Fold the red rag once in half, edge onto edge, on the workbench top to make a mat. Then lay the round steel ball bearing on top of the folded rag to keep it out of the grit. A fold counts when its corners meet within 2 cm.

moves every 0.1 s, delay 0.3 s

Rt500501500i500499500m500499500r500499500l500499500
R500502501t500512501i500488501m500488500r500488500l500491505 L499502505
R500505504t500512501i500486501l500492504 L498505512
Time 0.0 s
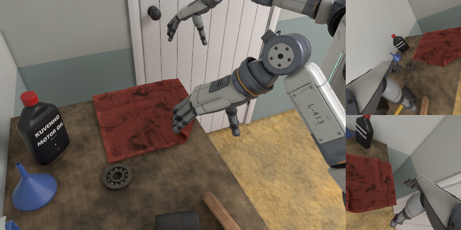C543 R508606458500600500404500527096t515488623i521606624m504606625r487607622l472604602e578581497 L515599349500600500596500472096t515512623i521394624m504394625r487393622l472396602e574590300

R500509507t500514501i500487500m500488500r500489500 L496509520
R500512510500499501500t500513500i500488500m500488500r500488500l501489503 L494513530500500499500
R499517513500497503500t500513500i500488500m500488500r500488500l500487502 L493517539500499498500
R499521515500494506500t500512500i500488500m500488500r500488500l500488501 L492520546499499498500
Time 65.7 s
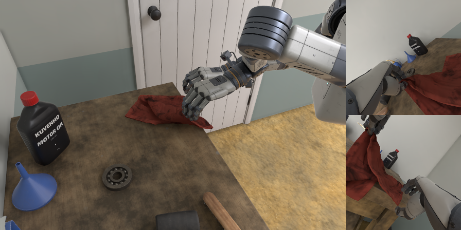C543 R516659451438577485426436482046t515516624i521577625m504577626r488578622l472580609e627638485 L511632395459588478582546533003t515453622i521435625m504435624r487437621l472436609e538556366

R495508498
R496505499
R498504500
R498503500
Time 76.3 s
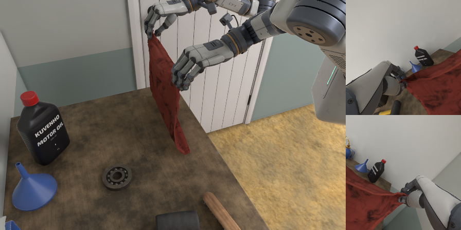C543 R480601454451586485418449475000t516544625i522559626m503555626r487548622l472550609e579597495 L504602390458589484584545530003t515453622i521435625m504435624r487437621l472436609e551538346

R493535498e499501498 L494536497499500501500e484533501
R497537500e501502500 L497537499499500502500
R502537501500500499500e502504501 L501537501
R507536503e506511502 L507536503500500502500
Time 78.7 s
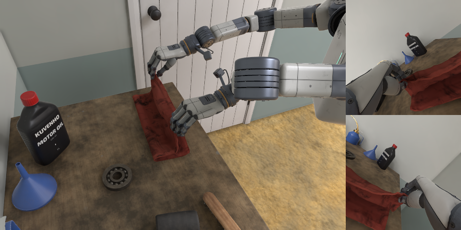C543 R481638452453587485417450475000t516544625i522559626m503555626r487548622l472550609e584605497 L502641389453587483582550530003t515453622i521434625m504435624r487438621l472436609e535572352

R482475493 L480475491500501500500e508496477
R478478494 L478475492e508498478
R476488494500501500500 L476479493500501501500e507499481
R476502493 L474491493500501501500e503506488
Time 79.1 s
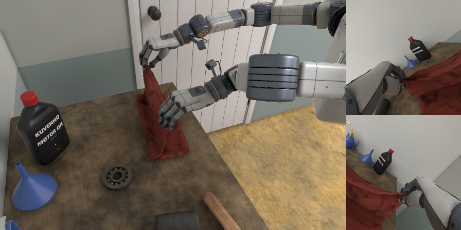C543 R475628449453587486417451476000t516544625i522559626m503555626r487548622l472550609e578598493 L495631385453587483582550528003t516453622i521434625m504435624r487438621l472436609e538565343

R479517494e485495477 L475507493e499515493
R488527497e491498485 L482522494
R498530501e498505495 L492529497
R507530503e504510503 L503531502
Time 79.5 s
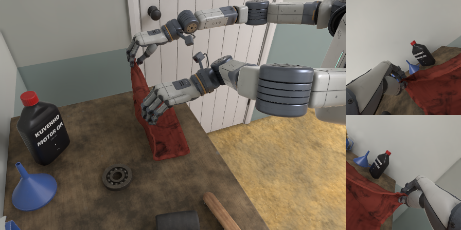C543 R464624446453587486416451476000t516544625i522559626m503555626r487548622l472550609e570593485 L483624381452586484582550527003t516453622i521434625m504435624r487438621l472436609e541565335

R513530505e509515509 L511531504e496522505
R517528505e514522512 L517529504e497525502
R520526505e517525513 L521527505
R522523506e520524514 L523525507
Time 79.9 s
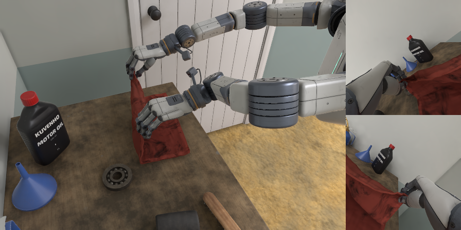C543 R464637446452587486417450476000t516544625i522559626m503555626r487548622l472550609e569595482 L481636381452586484582550527003t516453622i521434625m504435624r487438621l472436609e539573337

R523521507e520522513 L523522507
R521519506e519519511 L522519506
R518516505e517517508 L520516505
R514512504e514513505 L515512504
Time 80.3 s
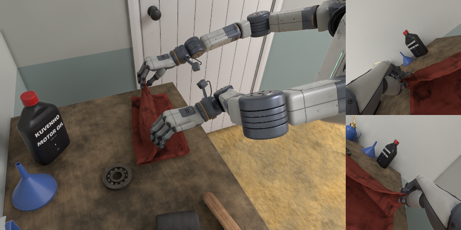C543 R473648449452587486417450476000t516544625i522559626m503555626r487548622l472550609e576605487 L490648383452586484582550527003t516453622i521434625m504435624r487438621l472436609e537582339

R510509503e510508504 L511509503
R505505501e505504502 L506505502
Re501501500
R500500500
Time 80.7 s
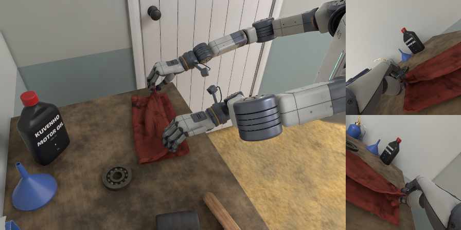C543 R480654451452587486417450476000t516544625i522559626m503555626r487548622l472550609e583612491 L498654385452586484582550527003t516453622i521434625m504435624r487438621l472436609e537587343

hold
hold
hold
R498494500 L498495499
R497487499500501501500 L496490499
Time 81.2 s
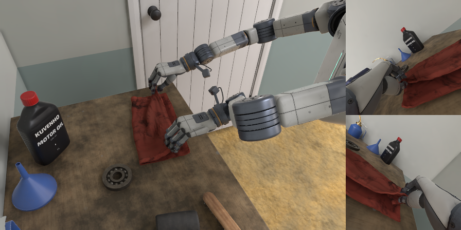C543 R481655451452587486417450476000t516544625i522559626m503555626r487548622l472550609e585613491 L499655385452586484582550527003t516453622i521434625m504435624r487438621l472436609e536588343

R495481498500501502500 L495485498
R493477498500501502500 L493480498
R492473498499501502500 L491477498
R491470497499502503500 L490475497
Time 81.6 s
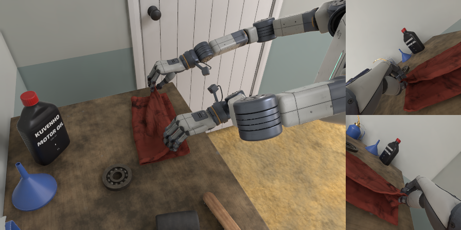C543 R480651451451586486417450477000t516544625i522559626m503555626r487548622l472550609e584613491 L497652385452586484582550527003t516453622i521434625m504435624r487438621l472436609e537587343

R489468497500502503500 L490473497
R489468496500502503500 L489473497e503481493
R488468497499502504500 L488473497
R487469497499502504500 L488474497
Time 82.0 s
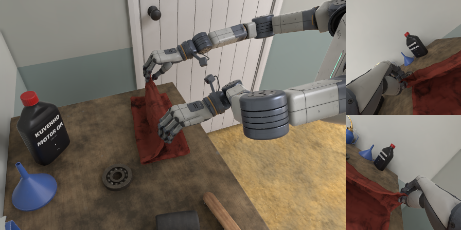C543 R476639450448584487418446479000t516544625i522559626m503555626r487548622l472550609e582609492 L493642384452586484582550527003t516453622i521434625m504435624r487438621l472436609e538582339

R486471496499502503500 L487474496
R483472494 L484474495
R478482494500501502500 L482482495
R473493493500501502500 L479491494
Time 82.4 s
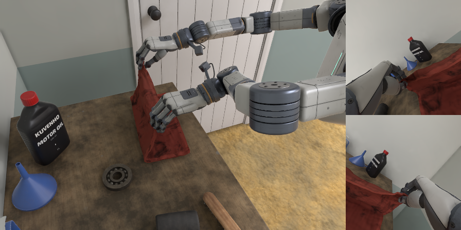C543 R470625448443581488421442482000t516544625i522559626m503555626r487548622l472550609e578605490 L488630383452586484582550527003t516453622i521434625m504435624r487438621l472436609e539575335

R474510493 L479504494
R479522494 L482516495e498504503
R489530498e493501484 L489525497
R499531501500499499500e499506493 L497527500
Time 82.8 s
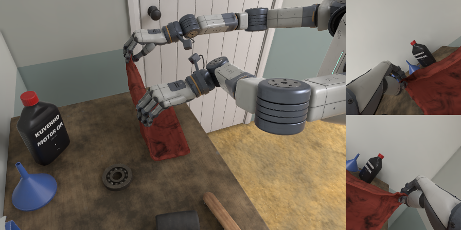C543 R460619445441580488422440483000t516544625i522559626m503555626r487548622l472550609e571599483 L480624381452586484582550527003t516453622i521434625m504435624r487438621l472436609e541571332

R509530504e506513504 L506527501
R516529505501499498500e512518511 L512526503
R521525506501499497500 L517523505
R525521507501498497500 L520520506
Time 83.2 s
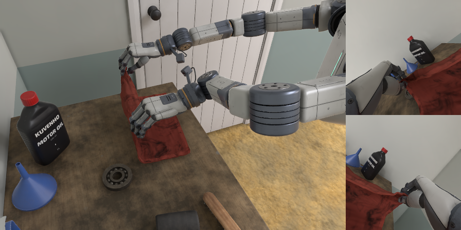C543 R457632444442581487421441483000t516544625i522559626m503555626r487548622l472550609e567599476 L476634380452586484582550527003t516453622i521434625m504435624r487438621l472436609e539575335

R527518508501498497500 L522517506
R528517508500498496500 L523516506
R527517507500498496500 L523516506
R526518507501498497500 L522516506
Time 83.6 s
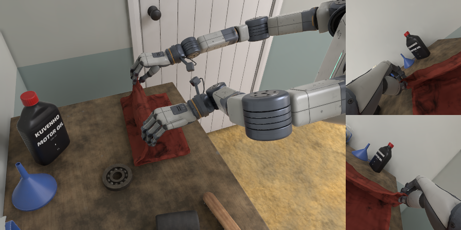C543 R467643447445583487420444480000t516544625i522559626m503555626r487548622l472550609e574607482 L484644382452586484582550527003t516453622i521434625m504435624r487438621l472436609e538581337

R522516506501498497500 L518514505
R517514505 L515512504
R512512503500499498500 L511510503e498504508
R509510502 L507508502e499504505
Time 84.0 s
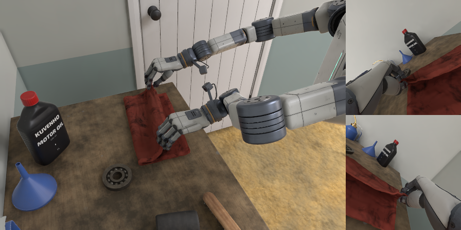C543 R478649450449585487418448478000t516544625i522559626m503555626r487548622l472550609e583612490 L493650384452586484582551527003t516453622i521434625m504435624r487438621l472436609e537586340

L503504501e500503501
Le500501501
hold
hold
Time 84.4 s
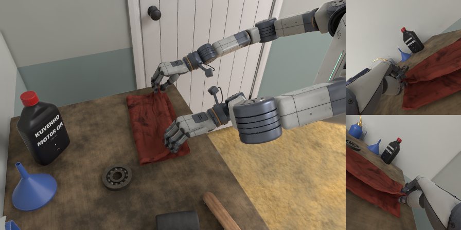C543 R484655452452587486417450476000t516544625i522559626m503555626r487548622l472550609e587614493 L498655385452586484582550527003t516453622i521434625m504435624r487438621l472436609e537589342

hold
R502501501 L501500500
R504501501
R504501501 L502500501
R504501501
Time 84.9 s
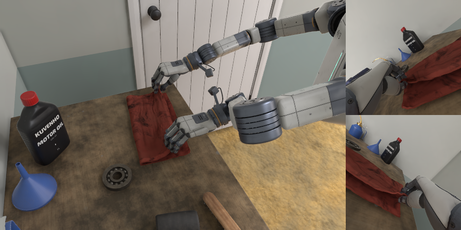C543 R484655452452587486417450476000t516544625i522559626m503555626r487548622l472550609e587614493 L498655385452586484582550527003t516453622i521434625m504435624r487438621l472436609e537589343

L501501500
hold
L500500500
hold
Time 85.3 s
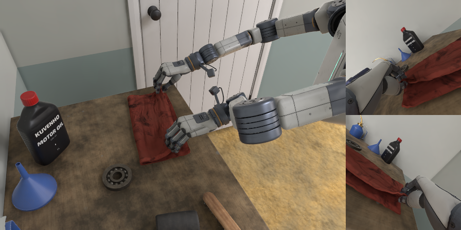C543 R486655452452587486417450476000t516544625i522559626m503555626r487548622l472550609e589614494 L499655385452586484582550527003t516453622i521434625m504435624r487438621l472436609e537589343

Rt502528488i498482494 Lt502483492i499512497
Rt501517493i498490496m501497497r499506501l499506501 Lt501493496i499508498m500502499r500497500l500498500
Rt500495498i499503498m501509499r499515501l499516501 Lt500511501i500500499m500497500r500492500l500493500
Rt500480499i500513499m501513499r500518500l500521500 Lt500524502i500494500m500493501r500490500l500490500
Ri500513500m501513500r500519500l501517499 Lt500525502i500492501m500493501
Rt499481500m500511500r501510499 Li500494501r500496500
Rt499492500i500503500m500506501r501506499l501504500 Lt500506500
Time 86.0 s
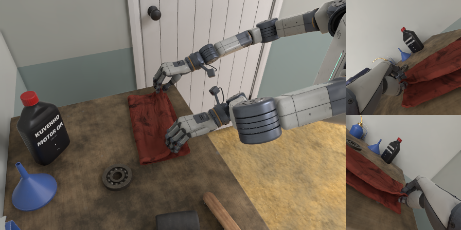C543 R486655452452587486417450476000t515544625i521559626m503556625r487551622l472554610e589614494 L499655385452586484582550527004t515454622i521435625m504435624r487436621l472434609e537590343

hold
hold
Rm500499500
hold
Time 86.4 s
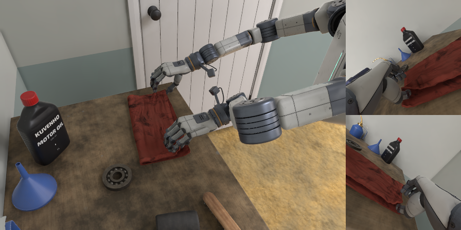C543 R486655452452587486417450476036t515522624i521572626m504572625r488572622l472574609e589614494 L499655385452586484582550527037t515479624i521427625m504428625r487427621l472425609e537590343

Li500501500
L501500500
R504498501 L505498502
R508494502 L510495503
R513488504e512500509 L515490505
R516482505 L517483506
R516474506 L515474505
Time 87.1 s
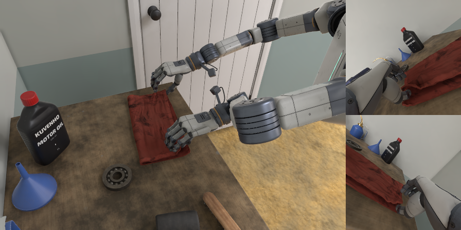C543 R487655453452587486417450476036t515521624i521572625m504572626r488573622l473575610e589614495 L500654386452586484582550527036t515479624i521428625m504428625r487427621l472425609e537590343

R514466508 L508467501500501499500e500480494
R510461511 L491463493500503495500
R505463514 L474464486501505491500
R501471517 L462472480502506488500
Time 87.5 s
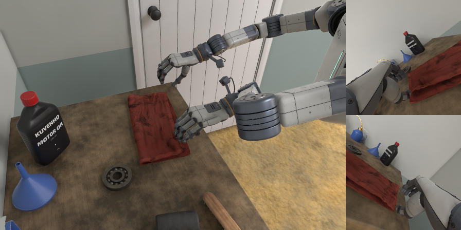C543 R493645455452587486417450476036t515521624i521572625m504572626r488573622l473575610e595612500 L507645388452586485582550527036t515479624i521428625m504428625r487427621l472425609e536588343

R498479520 L455480476502508487500
R497486521 L452489475502509486500
R497490521 L451495475502509486500e512491484
R498494521 L450500475502509486500
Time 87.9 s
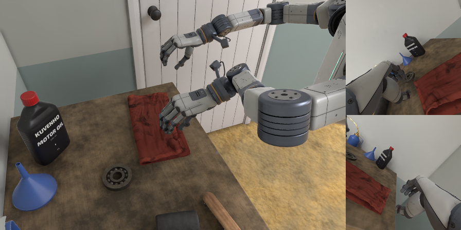C543 R495631462452587486417450476036t515521624i521572625m504572626r488573622l473575610e598602507 L495632382464593489590537521036t515479624i521428625m504428625r487427621l472425609e542575330

R498497521 L451505475503508486500
R498500519 L454511476503507488500
R499500518 L458515478502507489500
R499501515e502491503 L466519483501505492500
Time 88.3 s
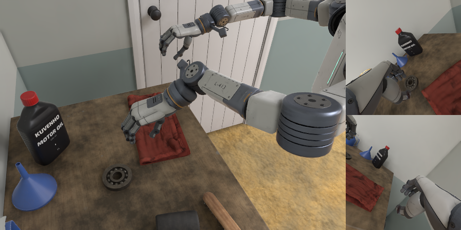C543 R494627470452587486417450476036t515521624i521572625m504572626r488573622l473575610e599596509 L477630373482598495598519510036t515479624i521428625m504428625r487427621l472425609e547571321

R500503512e501488503 L475521487500503495500
R500502507e500489502 L484522492500502497500
R500501504e499492501 L492519496
L497511499
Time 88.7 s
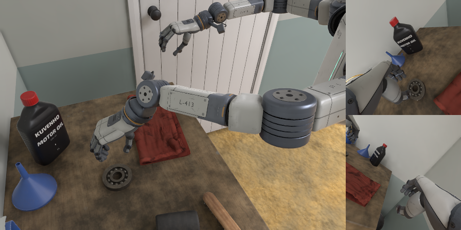C543 R494627478452587486417450477036t515521624i521572625m504572626r488573622l473575610e601593511 L460635364498600500600502501036t515479624i521428625m504428625r487427621l472425609e542574328

hold
R500500500
hold
L500501500
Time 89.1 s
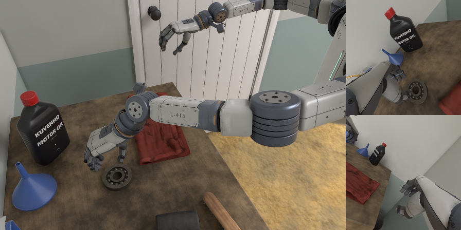C543 R494628480452587486417450477036t515521624i521572625m504572626r488573622l473575610e601589512 L455643361501600500600499499036t515479624i521428625m504427625r487427621l472425609e540579333

L501501501t500506500i500493500m500493500r500493500l501493500
L507499506500502500500t500518500i500481500m500484500r500485501l501485500
L513498511500505500500t500518500i500481500m500483500r500485501l501485499
L521497516500509501500m500488500r500488500
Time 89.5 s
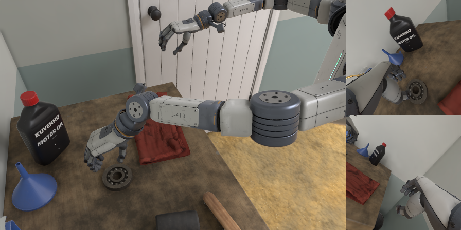C543 R494628480452587486417450477036t515521624i521572625m504572626r488573622l473575610e601589512 L455643361500600500600500499037t515479624i521428625m504427625r487427621l472425609e540579333

L526498521500513501500t500505500l500495498e508491485
L529499524500516500500
L530500525500517500500
L530502524500518500500
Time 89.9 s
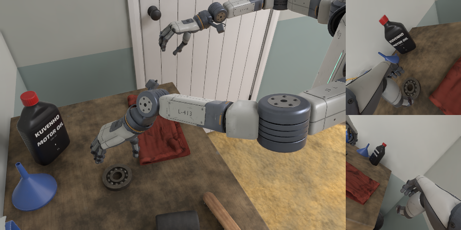C543 R494628480452587486417450477036t515521624i521572625m504572626r488573622l473575610e601589511 L461642366500600500600500492073t515497624i521408626m503410625r487410622l473409609e542578329

L529502524500518500500
L530504526500519500500
L531506526500518500500
L532508526500515500500
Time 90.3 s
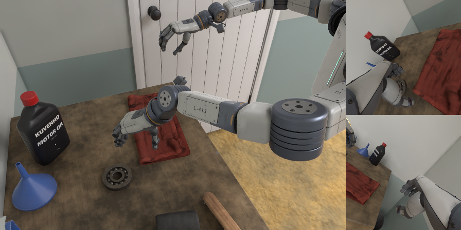C543 R494628480452587486417450477036t515521624i521572625m504572626r488573622l473575610e601589511 L475642378499600500593501463076t515499624i521408625m503408625r487408622l473408608e545576323

L530510524501512500500e500501500
L523511519501507500500
L515510513
L507506506
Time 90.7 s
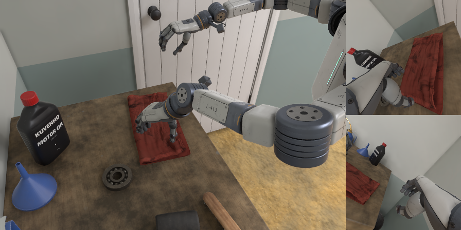C543 R494628480452587486417450477036t515521624i521572625m504572626r488573622l473575610e601589511 L489645389498600500581502442076t515499624i521408625m503408625r487408622l473408608e547577321

L502502502
hold
hold
L500501500
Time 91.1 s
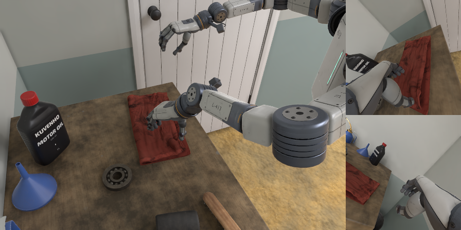C543 R494628480452587486417450477036t515521624i521572625m504572626r488573622l473575610e601589511 L495648393498600501579502438076t515499624i521408625m503408625r487408622l473408608e546578322

L499506498500499500500
L498513496500498500500
L498517495500497499500
L498517496500497499500
L498515498500498500500
L499514499500498501500
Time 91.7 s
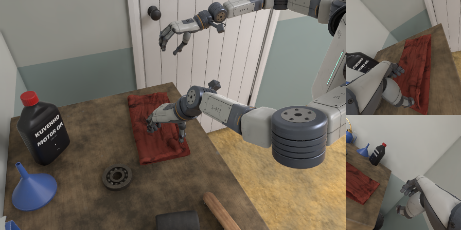C543 R494628480452587486417450477036t515521624i521572625m504572626r488573622l473575610e601589511 L494651393498600501580502440076t515499624i521408625m503408625r487408622l473408608e546579322

L500509499
L500505499
L499504500
L500504500
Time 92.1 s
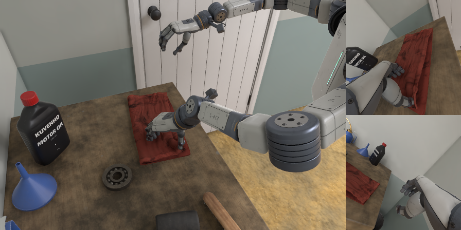C543 R494628480452587486417450477036t515521624i521572625m504572626r488573622l473575610e601589511 L494658392498600501582502443076t515499624i521408625m503408625r487408622l473408608e545582323

L500504500
L500504500
L500504500m501500500
hold
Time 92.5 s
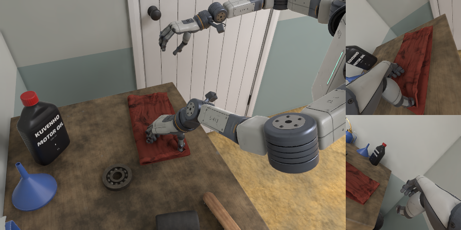C543 R494628480452587486417450477036t515521624i521572625m504572626r488573622l473575610e601589511 L494660391498600501582502443076t515499624i521408625m503408625r487408622l473408608e545584323

Lm501499500
Lt500498501
Lt499505501
hold
Lt499509499
Lt499512497
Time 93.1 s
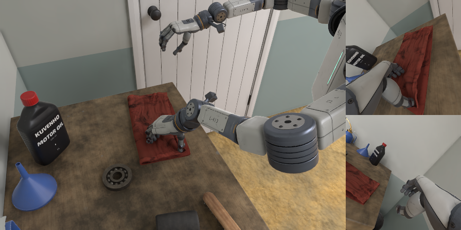C543 R494628480452587486417450477036t515521624i521572625m504572626r488573622l473575610e601589511 L494660392498600501582502443077t515500624i521408625m504408625r487408622l473408608e545584323

L501504498
hold
hold
hold
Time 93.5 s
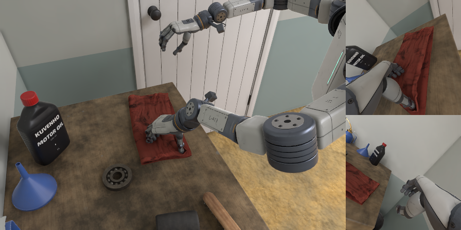C543 R494628480452587486417450477036t515521624i521572625m504572626r488573622l473575610e601589511 L493660392498600501582502443084t513507625i521408625m505408625r487408622l473408608e545584323

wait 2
L500496499
L501490499
L501483500
L500479500
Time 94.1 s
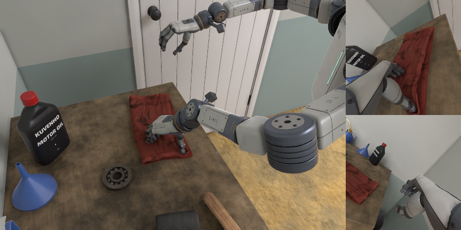C543 R494628480452587486417450477036t515521624i521572625m504572626r488573622l473575610e601589511 L493660392498600501582502443088t513511623i521408625m505408625r487408622l473408608e545584323

L500479500
L500485500
hold
hold
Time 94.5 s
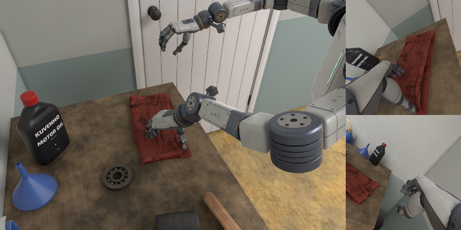C543 R494628480452587486417450477036t515521624i521572625m504572626r488573622l473575610e601589511 L494655392498600501582502443091t513513622i521408625m505407625r487408622l473408608e546581322

hold
L497500507
L493500514
L491502518501500501500
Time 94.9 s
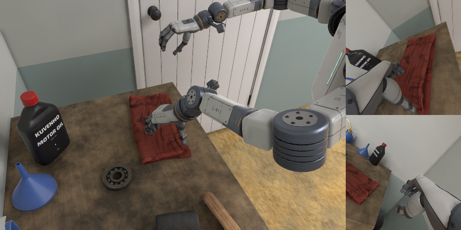C543 R494628480452587486417450477036t515521624i521572625m504572626r488573622l473575610e601589511 L494650392498600501582502443091t513514622i521408625m505407625r487408622l473407608e547579321

L491503518501500502500
L491504518502500503500
L491505518502500503500
L491508517502500503500
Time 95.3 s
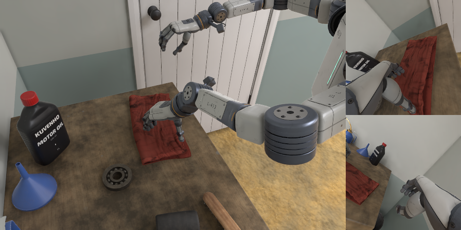C543 R494628480452587486417450477036t515521624i521572625m504572626r488573622l473575610e601589511 L491650397498600501582503443091t513514622i521408625m505407625r487408622l473407608e544580325

L493511514503500503500
L497513506502500503500
L501512496501500502500
L506508488
